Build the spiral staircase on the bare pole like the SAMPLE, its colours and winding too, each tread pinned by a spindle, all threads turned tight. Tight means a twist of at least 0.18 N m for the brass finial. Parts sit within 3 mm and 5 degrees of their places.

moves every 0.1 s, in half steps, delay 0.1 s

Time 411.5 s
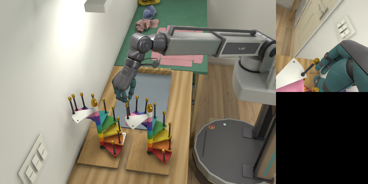C542 R478690458501600500434500425010t515535622i524559622m506560623r491532578l481533570e514648494

Ri500501500
hold
R500498502i500498500
R500498500
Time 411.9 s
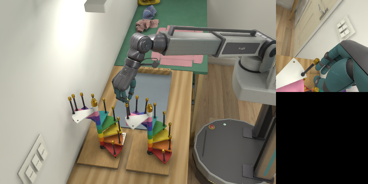C542 R478690458501600500434500425010t515535622i524559622m506560623r491532578l481533570e514648494

Ri500501500
R500500500
hold
hold
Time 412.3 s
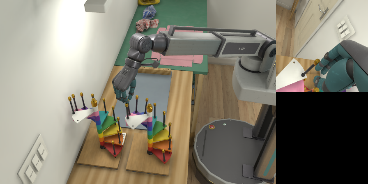C542 R478690457501600500434500425010t515535622i524559622m506560623r491532578l481533570e514648494

hold
hold
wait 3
R497498507
R497496513i500499500
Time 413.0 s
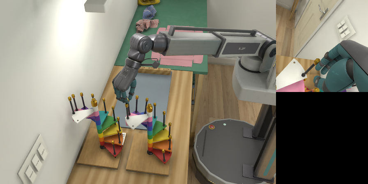C542 R478690457501600500434500425010t515535622i524559622m506560623r491532578l481533570e514648494

R495490515
R495484513i500500501
R498480509
R499476506i500501500
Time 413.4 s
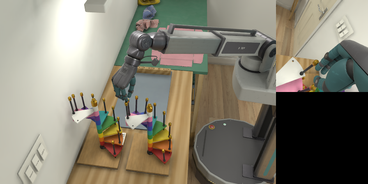C542 R478688459501600500434500425010t515535622i524559622m506560623r491532578l481533570e513646496

R499482504i500501500
hold
hold
hold
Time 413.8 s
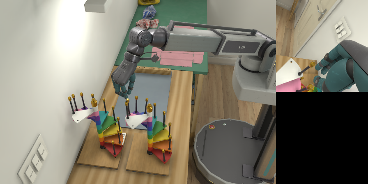C542 R478685460501600500434500425011t515535622i524560622m506560623r491532578l481533570e513643496

R505496511495500503500
R513496522488498509500
R533512544483498514500
R548532565479500517500
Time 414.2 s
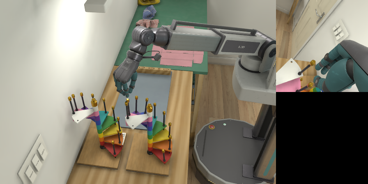C542 R479684461498600496435495424011t515535622i524560622m506560623r491532578l481533570e516644499

R554548574476500520500
R551556572476500520500
R548562565478500519500
R539562555479500517500
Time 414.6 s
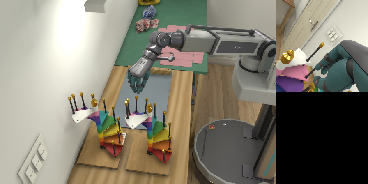C542 R491695477482596477438470427011t515535622i524560622m506560623r491532578l481533570e534661519

R519552530484502512500
R499536506492502508500
R488522492497500503500
R485510489
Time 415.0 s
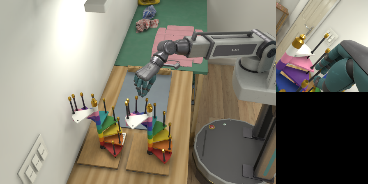C542 R494705481473591468440458431011t515535622i524560622m506560623r491532578l481533570e544676529

R483504488
R485502489
R486500491
R488498492
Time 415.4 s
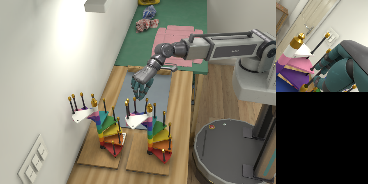C542 R491706478474591468440458431011t515535622i524560622m506560623r491532578l481533570e541677526

R493498495
hold
hold
hold
R501498506
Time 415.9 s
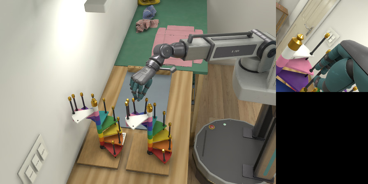C542 R490706477474591468440458431011t515535622i524560622m506560623r491532578l481533570e539677525

R505496511
R509492514
R512488516
R509482514
